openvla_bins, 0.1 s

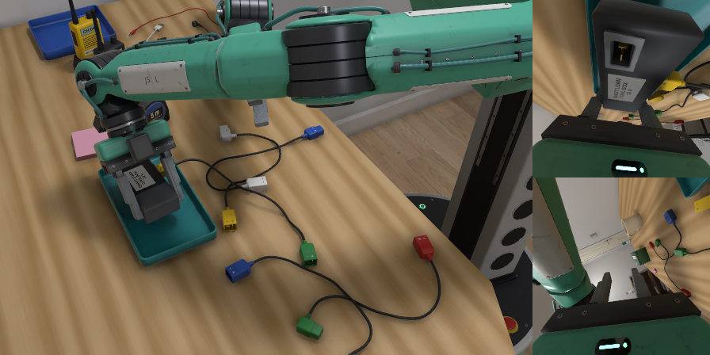R -12 -101 851, 10 82 -57, 19 55 81, 38. L -173 40 930, 32 92 23, 84 -39 38, 61. Camera 1536, 0 -71 -70

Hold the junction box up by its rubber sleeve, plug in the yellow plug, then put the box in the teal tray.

128 128 128 128 128 128 88 128 128 128 128 128 128 118
